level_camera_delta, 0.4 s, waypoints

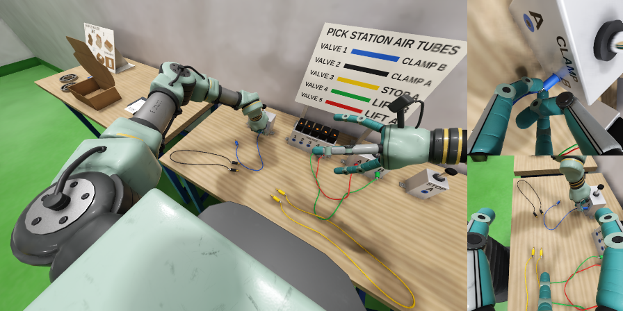R 248 290 256, -63 58 51, 77 40 50, 142, tips 0 -82 147, 71 41 147, -71 41 147. L 151 556 604, 36 87 33, 41 -47 78, 18, tips 0 -27 101, 8 -7 145, -9 -9 148. Base. Head 33 52. Camera 608, 0 79 62, 100 0 0

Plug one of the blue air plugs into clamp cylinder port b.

R502501502500500500500 L497501493501500496495t500500500i490519490m511511492 B500500500
